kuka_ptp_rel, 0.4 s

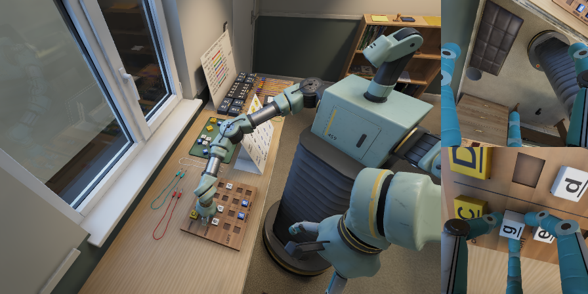R joints 69 26 -93 57 -128 79 85, 613 -239 850, 8 -4 -100, -30 95 -6, 32, tips 0 -25 146, 21 12 147, -21 12 146. L joints 126 25 -107 63 -109 131 -101, 560 210 1352, 0 0 -100, 0 -100 0, 142, tips 0 82 147, 71 -41 147, -71 -41 147. Torso joints 491. Base. Camera 776 196 1820, -37 -58 -73, -81 59 -6

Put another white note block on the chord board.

R: PTP_REL {A1 -0.37, A2 -0.25, A3 0.06, A4 -0.48, A5 -0.01, A6 -0.39, A7 -0.01}
R: GRIP(17.6)
